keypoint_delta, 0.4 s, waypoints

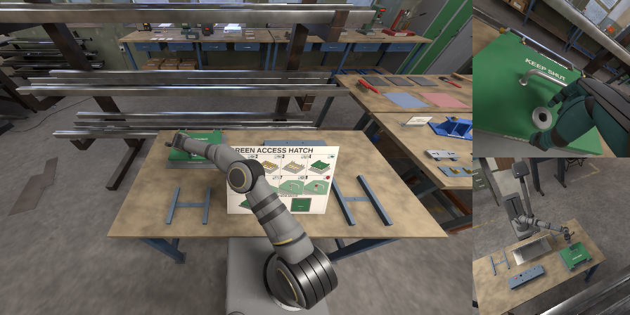R -221 604 564, -18 98 6, 34 0 94, 32, tips 12 6 104, 13 65 106, 5 36 63. Base. Head 0 49. Camera 677, 0 75 66, 100 0 0

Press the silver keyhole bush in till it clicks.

R500503500502499504499499496t501506500i500501500m500500500 B500500500 E499500
